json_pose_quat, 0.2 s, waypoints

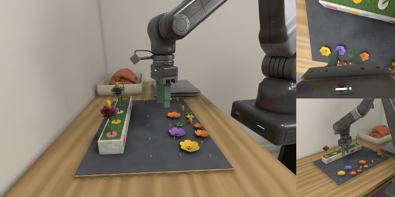R 552 38 125, 0 0 -100, 15 -99 0, 43. Camera 673 522 309, -14 -94 -33, -99 16 -3
{"arm": {"position": [0.552, 0.038, 0.125], "rotation": [0.002, -0.997, -0.074, 0.000], "gripper": 0.043}}

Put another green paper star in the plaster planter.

{"arm": {"position": [0.510, 0.022, 0.097], "rotation": [0.001, -0.997, -0.078, 0.002]}}
